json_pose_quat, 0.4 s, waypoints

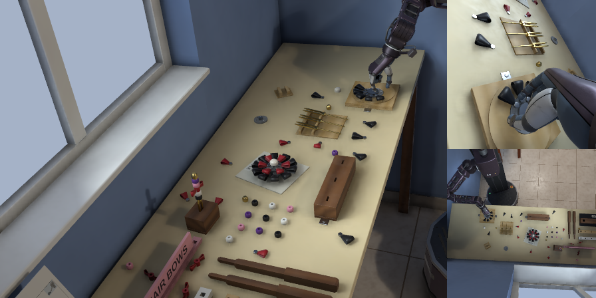R 421 -159 56, -12 -3 -99, 96 24 -13, 17, tips 12 19 104, 13 61 105, 6 37 62, -9 34 54, -18 33 49. Base. Camera 730 1578 1021, 13 -82 -55, -99 -6 -13
{"arm": {"position": [0.421, -0.159, 0.056], "rotation": [0.040, -0.613, -0.788, 0.049], "gripper": 0.017, "thumb": [0.012, 0.019, 0.104], "index": [0.013, 0.061, 0.105], "middle": [0.006, 0.037, 0.062], "ring": [-0.009, 0.034, 0.054], "little": [-0.018, 0.033, 0.049]}, "base": [0.000, 0.000, 0.000]}

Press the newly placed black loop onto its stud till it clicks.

{"arm": {"position": [0.420, -0.168, 0.035], "rotation": [0.059, -0.611, -0.786, 0.075], "thumb": [0.013, 0.018, 0.104], "index": [0.013, 0.060, 0.105], "ring": [-0.009, 0.034, 0.055], "little": [-0.017, 0.033, 0.049]}}
